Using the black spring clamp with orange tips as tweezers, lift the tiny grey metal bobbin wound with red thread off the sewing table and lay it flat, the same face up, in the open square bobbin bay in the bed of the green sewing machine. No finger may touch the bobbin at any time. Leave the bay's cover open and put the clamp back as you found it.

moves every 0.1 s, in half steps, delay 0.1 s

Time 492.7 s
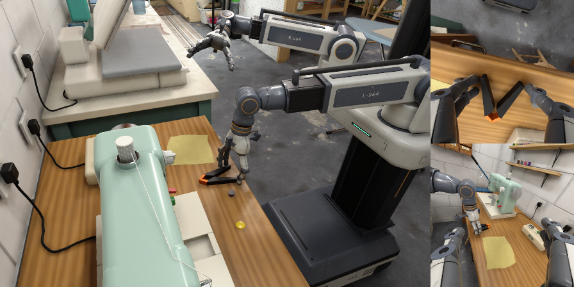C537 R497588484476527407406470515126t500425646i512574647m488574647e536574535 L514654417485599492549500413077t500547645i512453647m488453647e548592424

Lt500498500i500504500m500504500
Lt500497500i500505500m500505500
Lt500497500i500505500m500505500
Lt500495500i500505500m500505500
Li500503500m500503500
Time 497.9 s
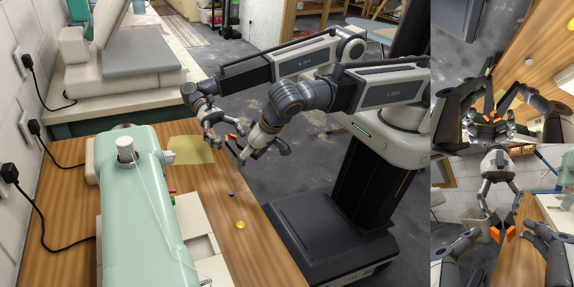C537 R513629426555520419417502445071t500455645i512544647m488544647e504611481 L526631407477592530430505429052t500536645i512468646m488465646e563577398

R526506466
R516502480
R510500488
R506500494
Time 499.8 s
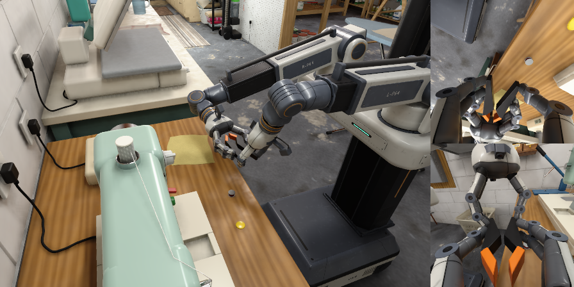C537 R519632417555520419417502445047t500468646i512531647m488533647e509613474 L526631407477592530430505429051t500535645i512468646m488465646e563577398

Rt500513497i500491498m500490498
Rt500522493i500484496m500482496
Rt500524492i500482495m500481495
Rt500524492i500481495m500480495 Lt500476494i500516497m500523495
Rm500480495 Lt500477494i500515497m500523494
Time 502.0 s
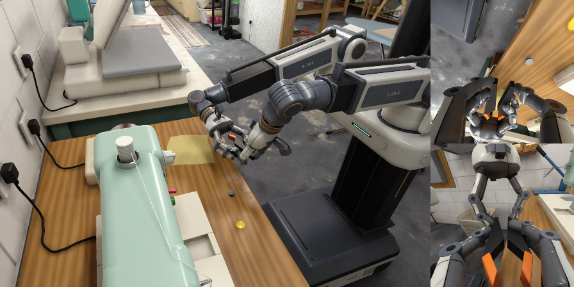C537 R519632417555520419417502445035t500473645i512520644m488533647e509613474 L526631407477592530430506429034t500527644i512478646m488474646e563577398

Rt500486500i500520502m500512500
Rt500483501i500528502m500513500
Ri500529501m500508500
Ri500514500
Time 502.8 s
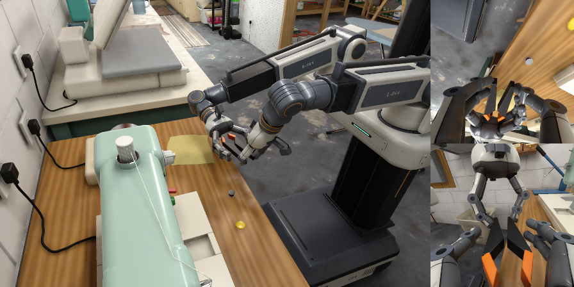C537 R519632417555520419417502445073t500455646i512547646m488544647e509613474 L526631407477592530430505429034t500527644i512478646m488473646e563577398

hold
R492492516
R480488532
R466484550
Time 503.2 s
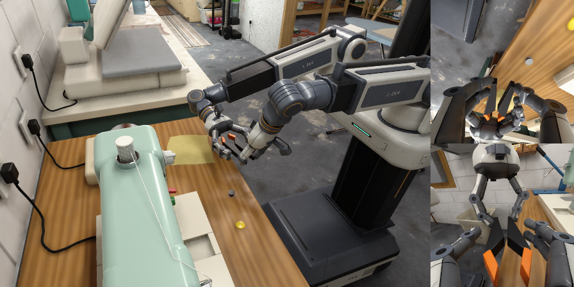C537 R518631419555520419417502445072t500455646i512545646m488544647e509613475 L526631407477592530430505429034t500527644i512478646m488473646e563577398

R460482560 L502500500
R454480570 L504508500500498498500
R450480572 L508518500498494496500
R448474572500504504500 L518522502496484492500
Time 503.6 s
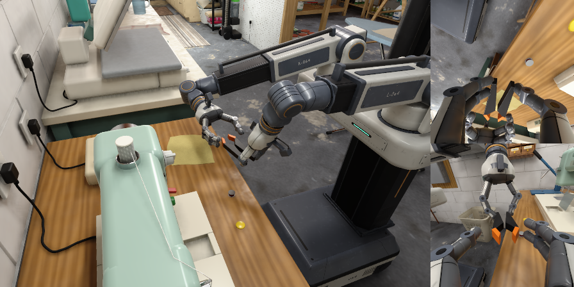C537 R508627433554520418417502445072t500455646i512545646m488544647e499610487 L526633407477593529431506428034t500527644i512478646m488473646e563578399

R450468566500510506500 L530522502494474488500
R460468556500512506500 L540514502494464484500
R470476542498510504500 L544508502492456480500
R482484526498506504500 L540502502492454478500t500481494i500510497m500521493
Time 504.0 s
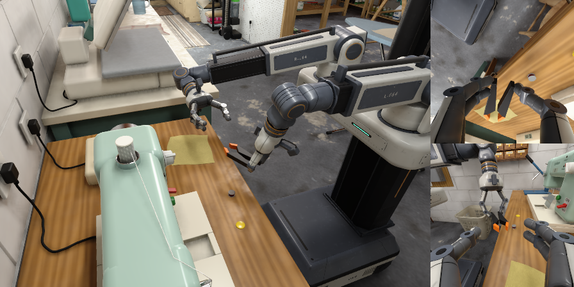C537 R500623444549522415413499450072t500455646i512545646m488544647e496606497 L532637407481596522447509416034t500527644i512478646m488473646e567580402

R490488516 L534498504490454476500t500479493i500512497m500522493
L530494506492454476500
R500496502 L528490508492452476500t500477492i500513496
L526490508492452478500
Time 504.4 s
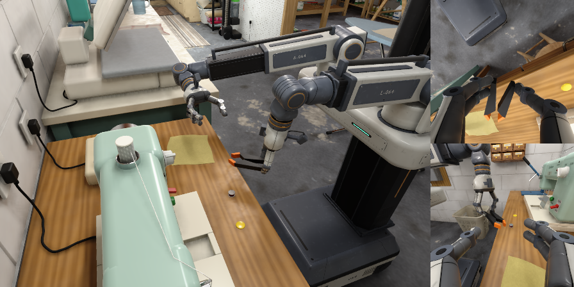C537 R498621447547522414412498452072t500455646i512545646m488544647e494604501 L540636408493599510483509402036t500528645i512477646m488473646e568578409

L522490510490454478500
L518490508490454478500
L510490508492454476500
L506494502492454476500
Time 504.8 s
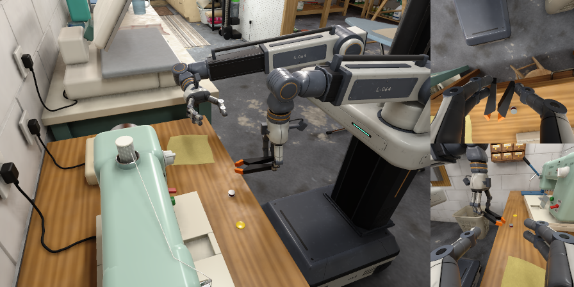C537 R498621447547522414412498452072t500455646i512545646m488544647e494604501 L543635409504600503513503401036t500528645i512477646m488473646e566577412

L500498500492454478500
L498502496492460482500
L496506492494470486500
L496510490498484490500
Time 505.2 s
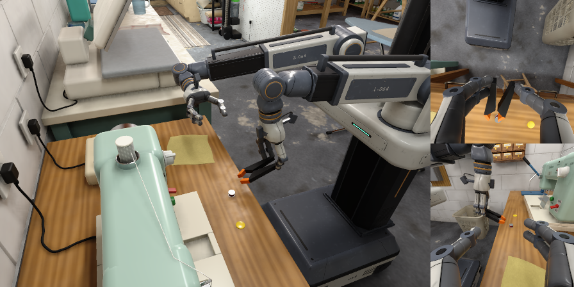C537 R498621447547522414412498452072t500455646i512545646m488544647e494604501 L543636408519598501543493410036t500528645i512477646m488473646e556578413

L496514492500492496500
L498510494
L500504498
hold
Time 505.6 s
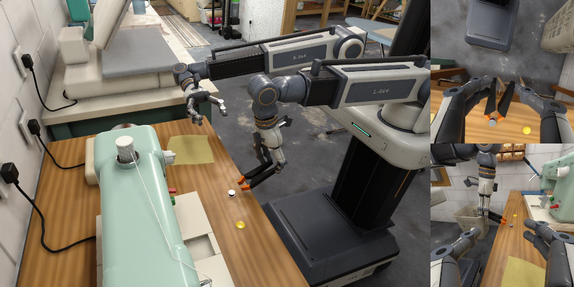C537 R498621447547522414412498452072t500455646i512545646m488544647e494604501 L543638407521598502546492412036t500528645i512477646m488473646e554580411

L500498500
hold
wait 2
L498502498
L492506496
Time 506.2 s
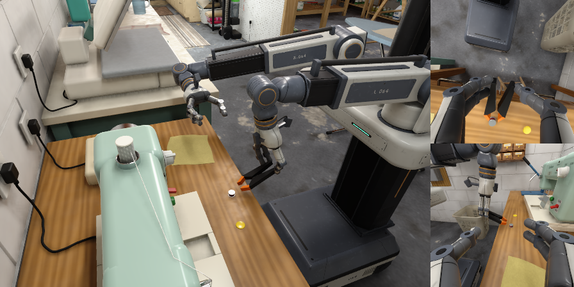C537 R498621447547522414412498452072t500455646i512545646m488544647e494604501 L542638407521598502546492411036t500528645i512477646m488473646e554580411

L488510494
L486508494
L484506494t500484495i500509497m500519494
L482502494t500485496i500508498m500518495
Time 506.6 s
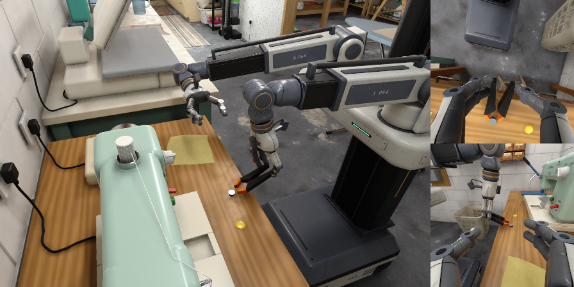C537 R498621447547522414412498452072t500455646i512545646m488544647e494604501 L540640406521598502546492411036t500528645i512477646m488473646e552582410

L486500494
L490498496t500482495m500518495
L494498498t500478494i500513497m500520494
L496498498t500475492i500515496m500522493
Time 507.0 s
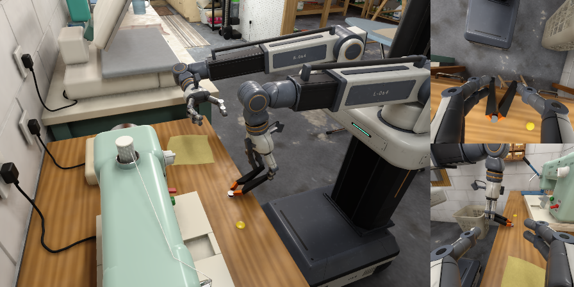C537 R498621447547522414412498452072t500455646i512545646m488544647e494604501 L536641405521598502546492411043t500532646i512474647m488471647e548582409

Lt500473491i500517495m500524492
L500496500
Lm500524492
Lt500478493i500514496m500522493
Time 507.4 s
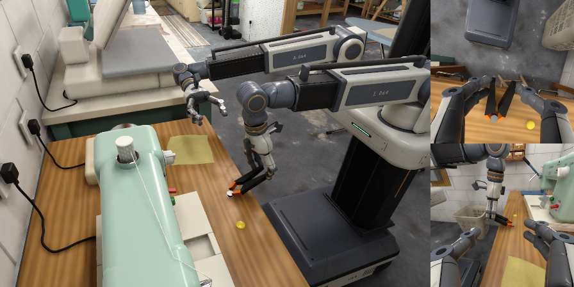C537 R498621447547522414412498452072t500455646i512545646m488544647e494604501 L536641405521598502546492411039t500529645i512475647m488471647e548582409

Lt500483495i500510497m500519494
hold
L502498500
Lt500480494i500512497
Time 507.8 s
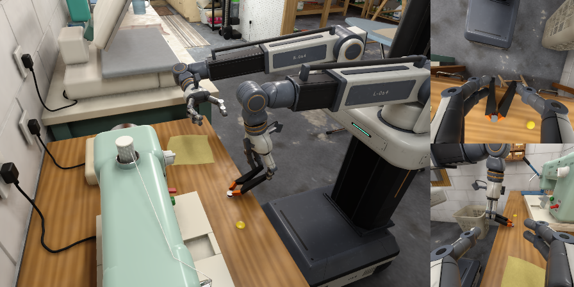C537 R498621447547522414412498452072t500455646i512545646m488544647e494604501 L536641405521598502546492411042t500531645i512473647m488470647e548582409

Lt500477493i500515496m500522493
Lt500475492i500517496m500524493
L506496502t500474491i500517495m500524492
L512496504
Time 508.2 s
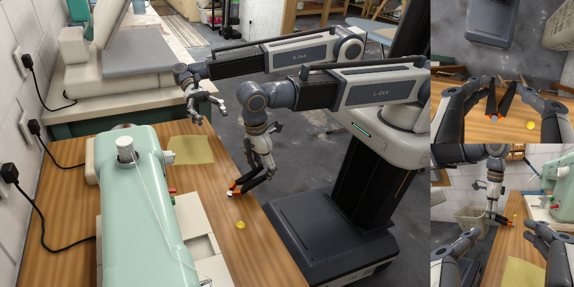C537 R498621447547522414412498452072t500455646i512545646m488544647e494604501 L536641405521598502546492411041t500531645i512474647m488471647e548582409

Lm500524492
L500498500
L486498494
L476498488
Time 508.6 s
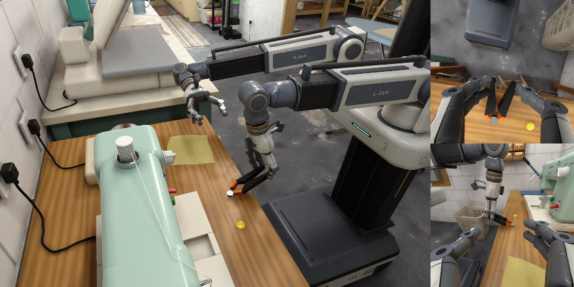C537 R498621447547522414412498452072t500455646i512545646m488544647e494604501 L536641405521598502546492411039t500529645i512475646m488472646e548582409

L468498480
L462498472
L458498464
L456498458498502500500
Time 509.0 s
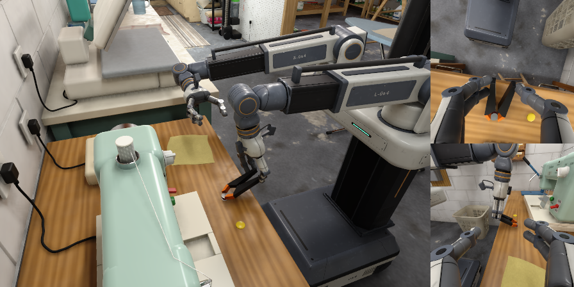C537 R498621447547522414412498452072t500455646i512545646m488544647e494604501 L528641399521598502546492411038t500529645i512475646m488472646e540582404

L458498460
L464498468
L470496478
L476496486
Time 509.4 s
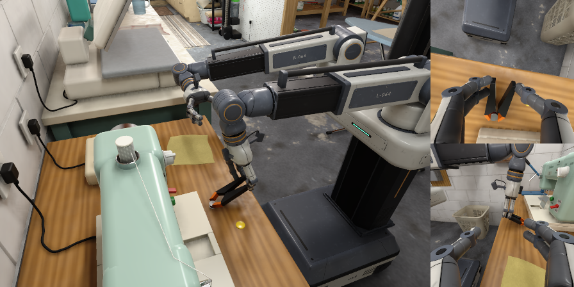C537 R498621447547522414412498452072t500455646i512545646m488544647e494604501 L520641393521598501545491411038t500529645i512475646m488472646e531582399

L482496490500502502500
L488496494
L490496496
L490496496
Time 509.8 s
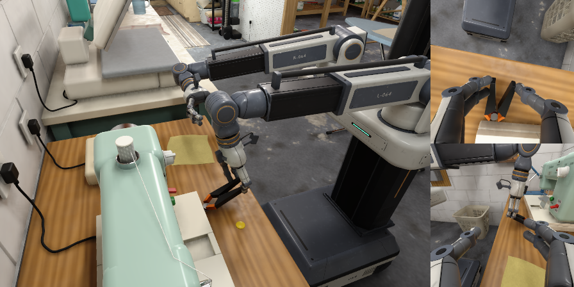C537 R498621447547522414412498452072t500455646i512545646m488544647e494604501 L517641391521598501544492411038t500529645i512475646m488472646e529582398

L492496498
hold
hold
hold
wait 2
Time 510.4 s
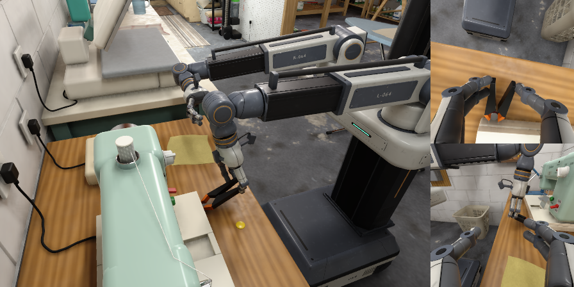C537 R498621447547522414412498452072t500455646i512545646m488544647e494604501 L516641391521598501544492411038t500529645i512475646m488472646e527582397

Lt500478494i500513497m500522493
Lt500480494i500512497m500521493
Lt500481495m500521494
Lt500484496i500509498m500518495
Lt500486497i500507499m500516496
Lt500487497i500506499m500515496
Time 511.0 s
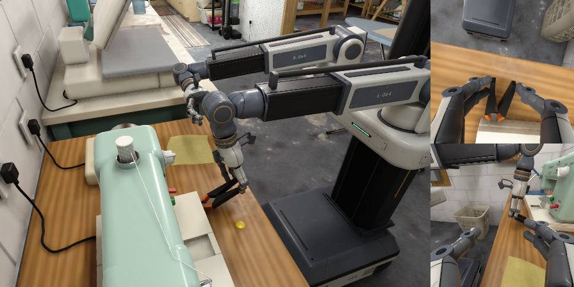C537 R498621447547522414412498452072t500455646i512545646m488544647e494604501 L516641391521598501544492411039t500530645i512475646m488472647e527582397

hold
Lt500487497
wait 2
L506490500
L514480502
L520466498
L524454488500498500500
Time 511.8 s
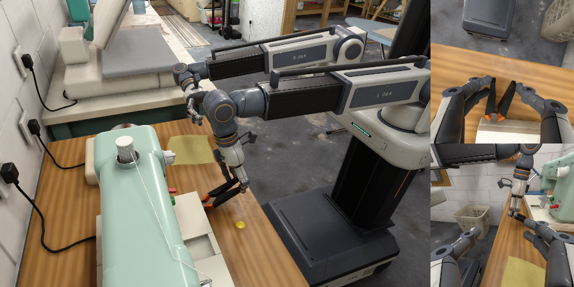C537 R498621447547522414412498452072t500455646i512545646m488544647e494604501 L517639391521598501544492411040t500530645i512475647m488471647e528581397

L528448466
L530446444t500485496i500508498m500516495
L530454426t500483495i500509498m500517495
L526462418t500482495m500518495
